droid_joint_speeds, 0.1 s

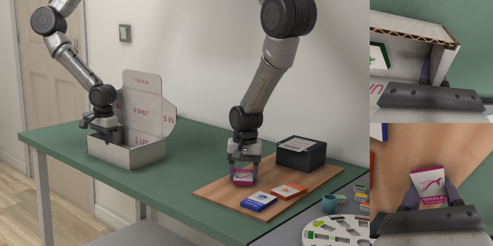R joints -28 54 -56 93 1 -34 34, -3 -374 829, 0 0 -100, -59 81 0, 54. L joints -39 26 -54 90 -24 -50 74, -110 152 823, 0 0 -100, -2 100 0, 9. Torso joints 652. Base. Camera -997 -1097 1339, 69 67 -28, 70 -72 1

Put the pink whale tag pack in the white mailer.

[-0.23, 0.36, 0.04, 0.77, -0.06, -0.46, 0.04, 0.46, 0.00, 0.00, 0.00, 0.00, 0.00, 0.00, 0.00, 0.92, 0.000, 0.000, 0.000, 0.00]
